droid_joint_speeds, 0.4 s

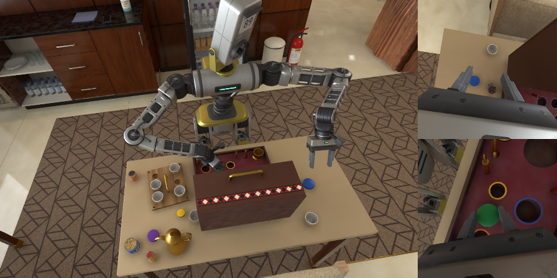R joints 72 47 -106 123 -96 53 -49, 263 -77 71, -24 41 -88, 87 50 0, 47. L joints 85 74 -80 117 -107 72 40, 473 314 258, 48 -4 -87, -9 -100 0, 63. Torso joints 448. Base. Camera 950 -186 1105, -64 6 -77, 16 99 -5

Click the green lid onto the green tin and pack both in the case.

[-0.01, 0.00, 0.00, -0.01, 0.00, 0.00, -0.01, 0.35, 0.00, 0.00, 0.00, 0.00, 0.00, 0.00, 0.00, 0.43, 0.000, 0.000, 0.000, 0.000]
